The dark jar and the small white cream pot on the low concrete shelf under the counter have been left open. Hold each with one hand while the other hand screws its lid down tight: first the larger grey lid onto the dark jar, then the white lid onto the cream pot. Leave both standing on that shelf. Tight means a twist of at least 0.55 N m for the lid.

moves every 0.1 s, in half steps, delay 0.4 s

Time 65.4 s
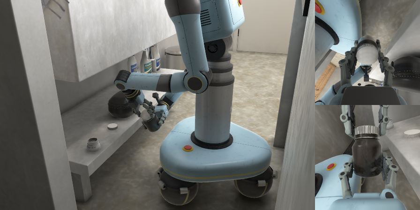C523 R491662568466513407410524536069e550586613 L484645563537586535415516551058e536585514

L503504499539596540500
L503504499539596540500
L503504499538598542500
L503502499538598542500
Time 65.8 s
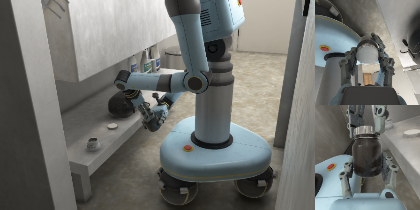C523 R491661568466513407410524536069e550586613 L484645563537586536459481589058e536585513

L503504499538596542500
L501504498538596542500
L501504498538598542500
L500504500538598542500
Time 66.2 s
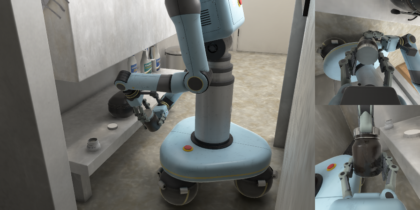C523 R491661568466513407410524536069e550586613 L485645563537586536538451578058e536585513

L500504500538596542500
L500504500537596544500
L500504500537596544500
L500504500538596542500
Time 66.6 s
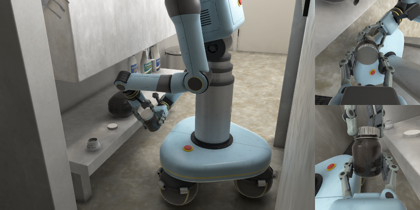C523 R490661568466513407410524536069e550586613 L485645563538585536587454519058e535585513

L500504500540596543500
L500504500540596543500
L500502500540596543500
L501502503541596541500
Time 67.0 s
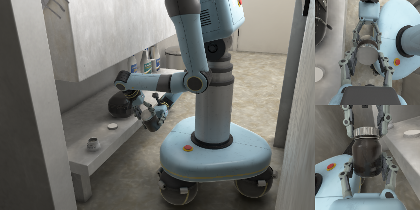C523 R490662568466513407410524536069e550586613 L484645563538586535585484449058e535585514

L501500503540592538500
L501500503528564526500
hold
hold
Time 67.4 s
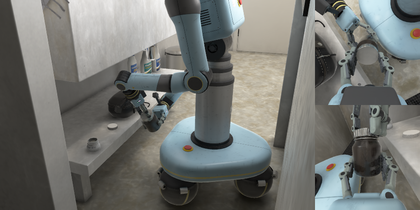C523 R490661568465513407410523537068e551586612 L484646563536586535543518411058e536585514

hold
L501500503504506502522
hold
hold
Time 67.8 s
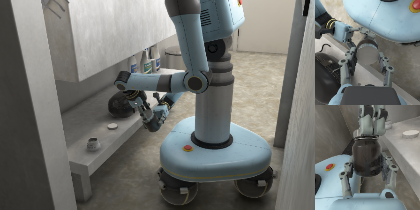C523 R490661568464513408410523538068e552586612 L484646563537586535508534406058e536585514

hold
hold
hold
L500498500500496500513
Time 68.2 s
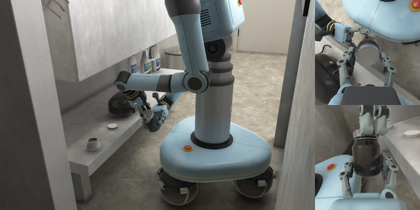C523 R490661567467513407410524536068e550586612 L484646563537586535506535407079e536585514

L501500498500480491500
L500502496500462480513
L500506491500448471500
L502506492500442467500
L502506492502440463500
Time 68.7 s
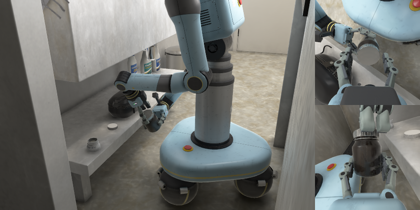C523 R490661567467513407410524536068e550586612 L484646563536586536508536407085e536585513

L501506494502442461500
L503506495503444460500
L503508497503444460503
L503508497504446458500
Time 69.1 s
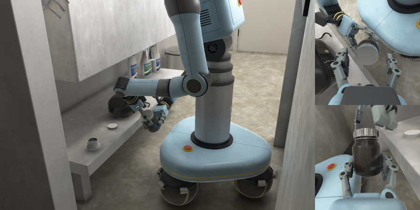C523 R490661567466513407410524536068e551586612 L484647562538580547542531415094e534585505

L503510497505450456500
L506512501508452455500
L507512503508454453500
L509514509510456454500
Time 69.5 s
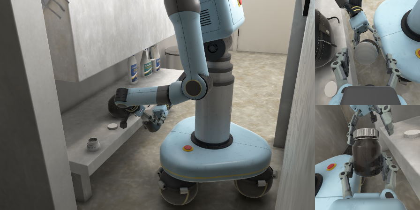C523 R490661567466513407410524536068e551586612 L485649561535567565583511445097e533584493

L509516513513458458500
L510518520513466466500
L510518522511476476460
L506510516505488489460
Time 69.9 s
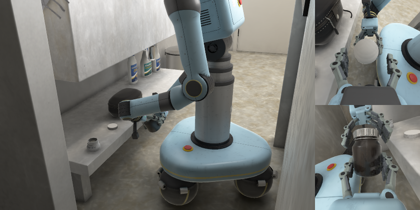C523 R490661567466513407410524536068e551586612 L486651561530552580595482475097e533583489

L504502506502496496460
L502500501500500500463
L500500500
hold
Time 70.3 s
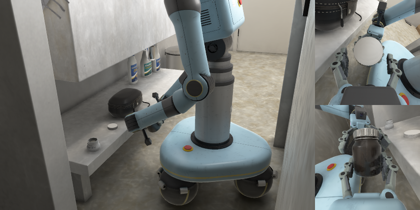C523 R490661567466513407410524536068e551586612 L488655565522540589593464493097e534583491

hold
hold
hold
hold
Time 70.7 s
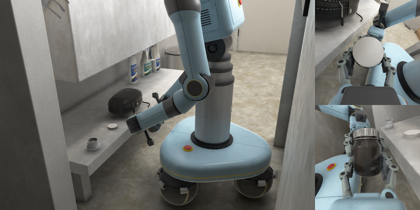C523 R490661568466513407410524536068e550586612 L488655565521539589592462494069e534583492

R501498498500500500525
hold
R502500501
L502498501500500500500
hold
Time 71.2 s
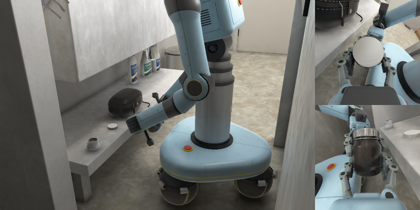C523 R490661567466513407410524536072e551586612 L488655565522540589592462494069e534583492

L500498500
hold
hold
hold
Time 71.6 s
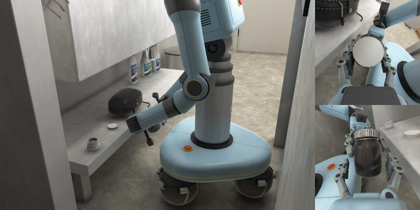C523 R491661567466513407410524536094e551586612 L488655565522540589592462495069e534583492

L489482482498500499500
L474464461496498500500
L453454445491492500500
L435452439486486498500
L419454441481482498500
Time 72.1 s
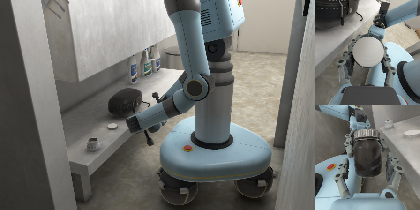C523 R491661567466513407410524536094e551586612 L488655565522540589592462495069e534583491

L413460444481478498500
L406468450481474498500
L402474455482470501500
L395480460485464504500
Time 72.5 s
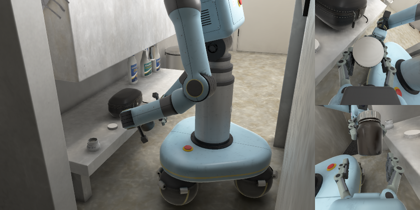C523 R491661567466513407410524536094e551586612 L477646554516548586592461504069e531580477

L392486466489460506500
L388492470492458507500
L385498471492458507500
L387502468490458507500
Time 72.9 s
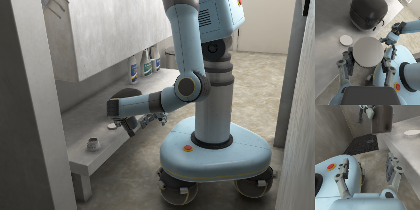C523 R491661567466513407410524536094e551586612 L458640544501559580589463526069e523576467

L389502464488458508500
L392502457482458509500
L394502453478458510500
L395504447476458509500
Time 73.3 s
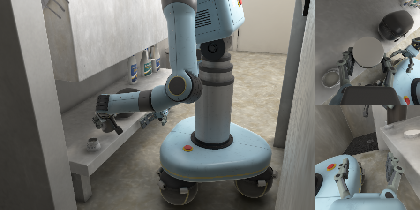C523 R491661567466513407410524536094e551586612 L435639538476564573579469553069e516576466

L397508446475460511500
L407518448477464511500
L421526457480468510500
L447532471486478507500
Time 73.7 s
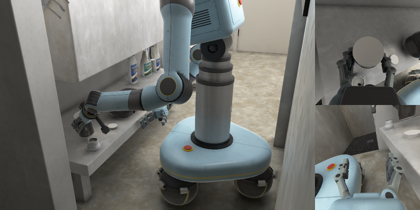C523 R491661567466513407410524536094e551586612 L413640529454570554562481576069e509578470

L472532485492488503500
L490522493
L496510498497498501523
R500498500
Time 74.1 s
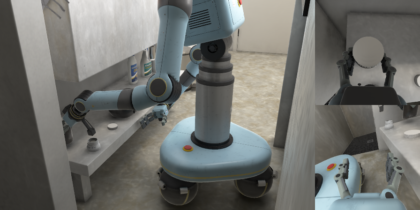C523 R490661567466513407410524536094e551586612 L395645520439573531543497590069e501581478

hold
hold
hold
hold
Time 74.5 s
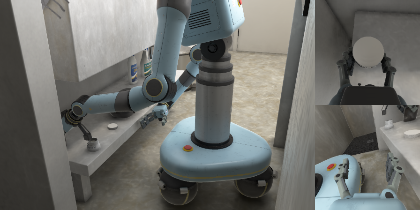C523 R491661567466513407410524536094e551586612 L393648519437573527540500592071e500581480

hold
hold
R494478504496500514496 L519478491
R487458505492502527492 L541460484499500497496
R477450507490504535500 L566450476498498490500
